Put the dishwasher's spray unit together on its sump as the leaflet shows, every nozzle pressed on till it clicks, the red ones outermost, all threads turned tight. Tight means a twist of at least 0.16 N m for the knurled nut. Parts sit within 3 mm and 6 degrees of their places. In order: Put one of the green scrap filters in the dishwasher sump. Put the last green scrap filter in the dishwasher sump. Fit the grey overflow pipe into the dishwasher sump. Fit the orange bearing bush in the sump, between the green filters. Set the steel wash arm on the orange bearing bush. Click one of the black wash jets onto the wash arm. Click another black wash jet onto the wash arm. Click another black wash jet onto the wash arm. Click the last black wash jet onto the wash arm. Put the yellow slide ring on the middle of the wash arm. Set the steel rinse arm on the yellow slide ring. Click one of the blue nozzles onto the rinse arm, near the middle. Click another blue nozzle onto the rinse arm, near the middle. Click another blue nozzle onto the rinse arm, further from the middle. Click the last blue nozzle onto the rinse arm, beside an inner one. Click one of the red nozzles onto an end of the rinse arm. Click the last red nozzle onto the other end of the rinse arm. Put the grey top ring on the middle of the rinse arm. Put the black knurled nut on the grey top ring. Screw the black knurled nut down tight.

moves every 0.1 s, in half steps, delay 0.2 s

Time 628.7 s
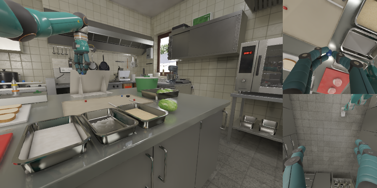C510 R631449192499600499430500572126t500425646i512574647m488574647e570416148 L428500402496600503582505443005t500513645i512490646m488490646e418470330

B427509475
B428509475
B429509475
B431508475
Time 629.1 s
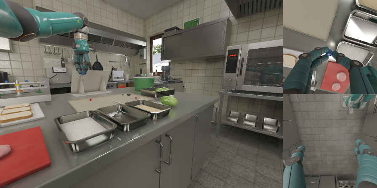C509 R628448197499600499430500571126t500425646i512574647m488574647e571415156 L423498405496600503582505443005t500513645i512490646m488490646e415468335

B433508476
B435508477
B437508478
B439507479
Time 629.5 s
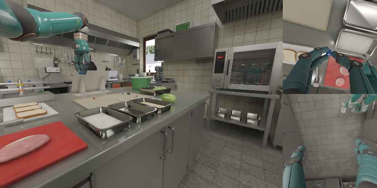C510 R624445190499600499430500572126t500425646i512574647m488574647e567412150 L421496400496600503582505443005t500513645i512490646m488490646e413466330

B442507480
B445506481
B448506482
B451506483
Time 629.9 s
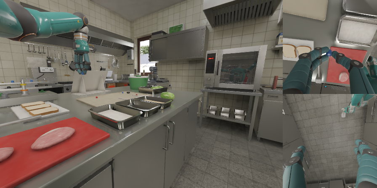C509 R627446190499600499430500572126t500425646i512574647m488574647e571413150 L425496399496600503582505443005t500513645i512490646m488490646e417466329

B455505484
B458505486
B462504487
B465504488
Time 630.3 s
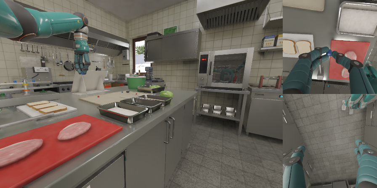C510 R631446196499600499428500570126t500425646i512574647m488574647e574413152 L423497400496600503583505445005t500513645i512490646m488490646e415466329

B469503489
B473503491
B478503492
B482502493
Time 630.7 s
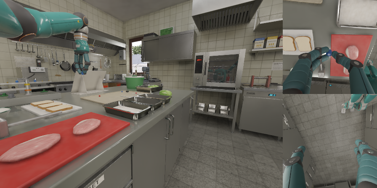C510 R629447193499600499430500571126t500425646i512574647m488574647e573413152 L424497401496600503582505444005t500513645i512490646m488490646e417467331

B486501495
B490501497
B494501498
B497501499
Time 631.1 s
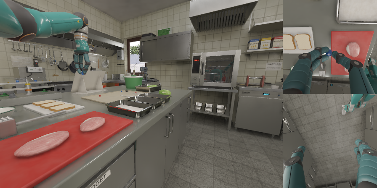C510 R628449195499600499429500571126t500425646i512574647m488574647e572416154 L422500402496600503583505444005t500513645i512490646m488490646e415470332

B494504500
B486510500
B476517500
B467522500
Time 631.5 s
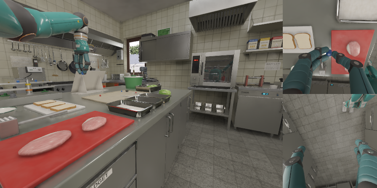C510 R628450196499600499429500571126t500425646i512574647m488574647e571416154 L422500402496600503583505444005t500513645i512490646m488490646e414470332

B460527500
B456530499
Li500505498 B452533499
B449535499
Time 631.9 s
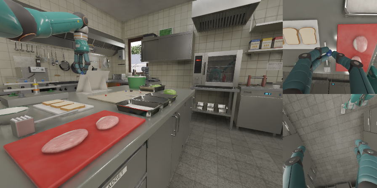C509 R625445189499600499431500573126t500425646i512574647m488574647e568412149 L425495401496600503581505442005t500513645i512490646m488490646e416465331

B448536499
B448535500
B450534500
B454531499
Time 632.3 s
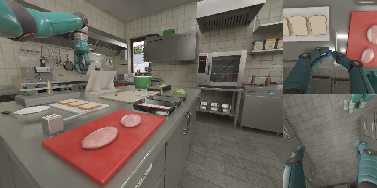C510 R626447195499600499429500570126t500425646i512574647m488574647e570414153 L419498400496600503583505444005t500513645i512490646m488490646e412467330

B459528499
B466524500
B473519500
B481513500
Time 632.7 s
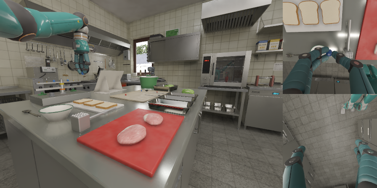C510 R627447193499600499429500571126t500425646i512574647m488574647e571414152 L422498400496600503582505444005t500513645i512490646m488490646e415467330

B489507500
B496503500
B500502500
B501503500
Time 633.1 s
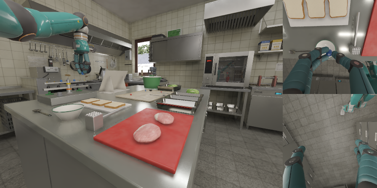C510 R631446196500600499430500571126t500425646i512574647m488574647e575414155 L426498404496600503582505444005t500513645i512490646m488490646e419467333

B500506500
B498509501
B498511501
B498513501
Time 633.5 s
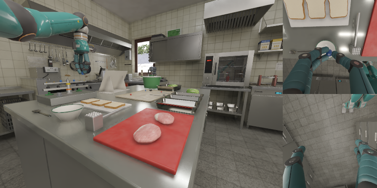C510 R630446195499600499429500571126t500425646i512574647m488574647e573412154 L424496402496600503583505444005t500513645i512490646m488490646e416466331

B498515501
B498517501
B499519501
B498521502
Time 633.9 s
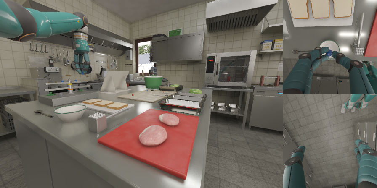C510 R630447194499600499430500571126t500425646i512574647m488574647e573414153 L425498402496600503582505443005t500513645i512490646m488490646e417467331

B498522502
B498524502
B498526502
B497528502
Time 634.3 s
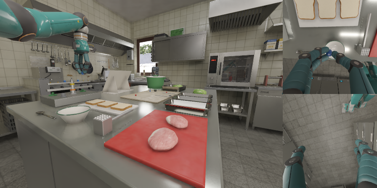C510 R630447195499600499430500571126t500425646i512574647m488574647e573413155 L426497403496600503582505444005t500513645i512490646m488490646e417467333

B497530502
B497531502
B497532503
B496533503
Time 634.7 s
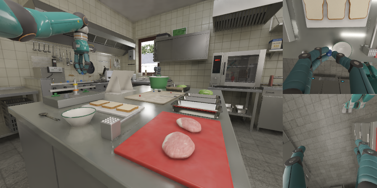C510 R631441195499600499429500571126t500425646i512574647m488574647e574408155 L425492401496600503583505444005t500513645i512490646m488490646e417462332

B496535503
B497536503
B497537503
B496538503
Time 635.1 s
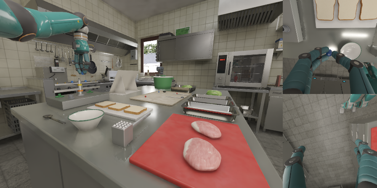C511 R631449195499600499430500571126t500425646i512574647m488574647e573416155 L426500402496600503582505444005t500513645i512490646m488490646e416469333

B496538503
B496539503
B496540503
B496540503
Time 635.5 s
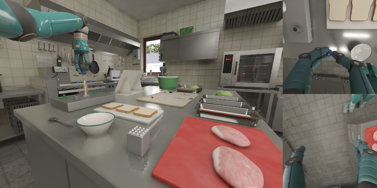C510 R631451193499600499429500570126t500425646i512574647m488574647e575417152 L425501399496600503583505444005t500513645i512490646m488490646e417471329

B496540503
B496541503
B496541503
B496541503
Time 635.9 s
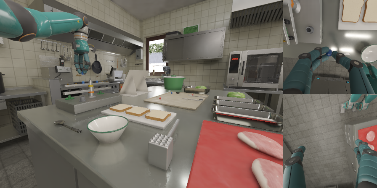C510 R626445196499600499429500571126t500425646i512574647m488574647e569412155 L420496403496600503583505444005t500513645i512490646m488490646e412466332

B496540503
B496540503
B496540503
B496540503
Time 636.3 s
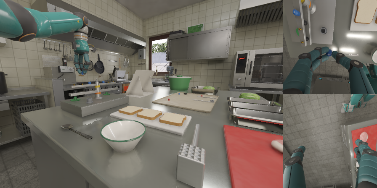C510 R626450195499600499430500571126t500425646i512574647m488574647e569417154 L421501402496600503582505443005t500513645i512490646m488490646e414470332

B497539503
B497538503
B496537503
B496536503
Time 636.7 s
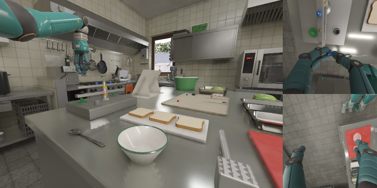C510 R627445194499600499429500571126t500425646i512574647m488574647e571412153 L421496401496600503583505444005t500513645i512490646m488490646e414465331

B497535503
B497534503
B497532503
B497531502
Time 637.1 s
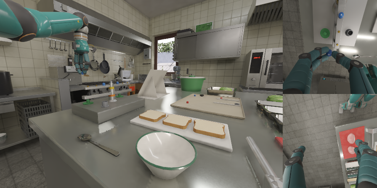C510 R629448198499600499429500571126t500425646i512574647m488574647e573415157 L423499404496600503583505444005t500513645i512490646m488490646e416468334

B497530502
B497528502
B497527502
B498525502
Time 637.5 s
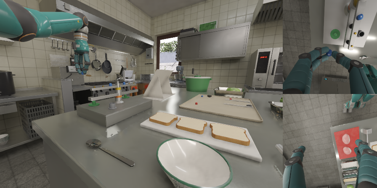C510 R629446196499600499429500571126t500425646i512574647m488574647e573413155 L424497403496600503583505444005t500513645i512490646m488490646e416466333

B498523502
B498521502
B498519501
B498517501
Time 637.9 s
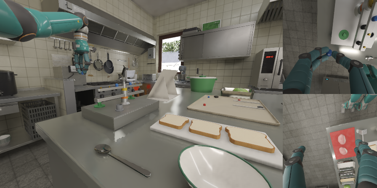C510 R628447196499600499429500571126t500425646i512574647m488574647e572414155 L423498403496600503582505444005t500513645i512490646m488490646e416468333

B498515501
B499513501
B499511501
B499509501
